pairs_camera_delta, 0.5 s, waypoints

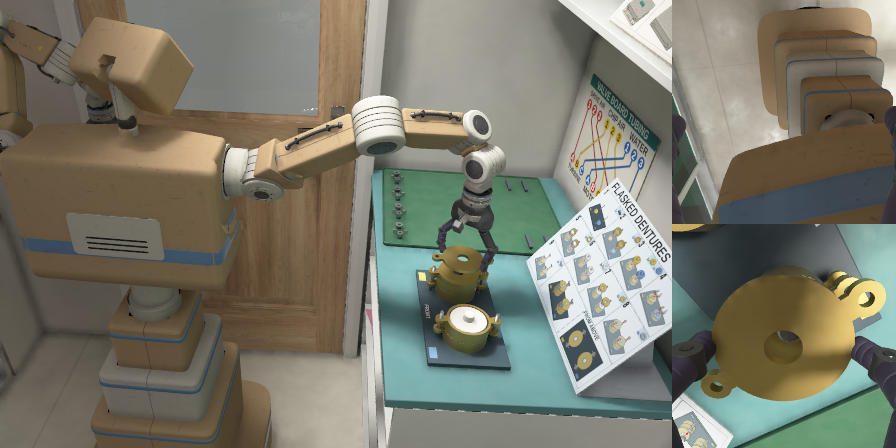R 284 73 1262, -4 82 58, -78 -39 49, 84, tips 0 -51 146, 0 50 147. L -556 -132 1415, -4 82 57, 100 8 -4, 126, tips 0 75 146, 0 -74 147. Base. Camera 895, 4 -82 -57

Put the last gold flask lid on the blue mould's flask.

R: position x=-5 y=+72 z=-105 rotation rx=-0.5 ry=-0.4 rz=-0.3 grip=-15 thumb thumb_x=+0 thumb_y=+20 thumb_z=-2 index index_x=+0 index_y=-27 index_z=-3 | L: position x=+0 y=+0 z=+0 | base forward=+0 left=+0 turn_left=+0.0
